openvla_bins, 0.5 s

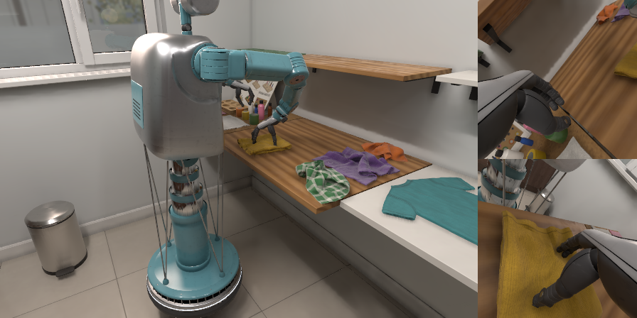R 125 -79 1443, 2 91 41, -93 -13 33, 90, tips 17 -4 125, 21 102 125, 3 100 125. L 39 -300 1621, 19 88 44, -97 25 -7, 23, tips 15 -28 124, 21 -67 126, 4 -66 125. Base. Camera 1328, -2 -91 -41

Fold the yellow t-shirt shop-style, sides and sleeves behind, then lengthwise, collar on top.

125 129 127 128 106 117 234 128 128 128 128 128 128 128 128 128 128 128 128 128 128 128 62 128 128 128 128 128 128 128 128 128 128 128 128
